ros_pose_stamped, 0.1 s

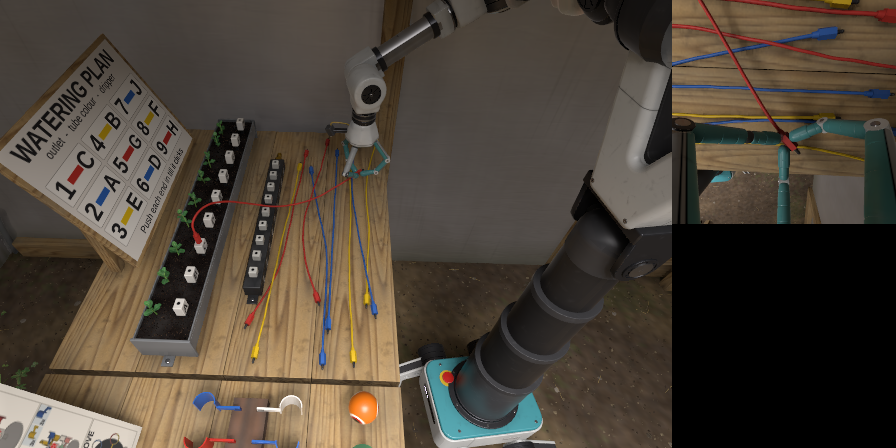R 315 -488 14, 3 2 -100, -59 -81 -3, 12, tips 0 -11 165, 13 7 166, -9 5 165. Base. Camera 473 331 786, -8 -65 -76, -99 11 1
pose: {position: {x: 0.3154, y: -0.4880, z: 0.0143}, orientation: {x: -0.950, y: 0.312, z: -0.011, w: 0.012}}
gripper: {position: 0.0115}
thumb: {thumb_x: 0.0000, thumb_y: -0.0108, thumb_z: 0.1650}
index: {index_x: 0.0132, index_y: 0.0066, index_z: 0.1663}
middle: {middle_x: -0.0095, middle_y: 0.0055, middle_z: 0.1653}
base: {forward: 0.0000, left: 0.0000, turn_left: 0.000}

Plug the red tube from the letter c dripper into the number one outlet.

pose: {position: {x: 0.3367, y: -0.4662, z: 0.0239}, orientation: {x: -0.933, y: 0.333, z: -0.097, w: 0.092}}
gripper: {position: 0.0000}
thumb: {thumb_x: 0.0000, thumb_y: -0.0088, thumb_z: 0.1640}
index: {index_x: 0.0028, index_y: -0.0005, index_z: 0.1589}
middle: {middle_x: -0.0038, middle_y: 0.0088, middle_z: 0.1635}
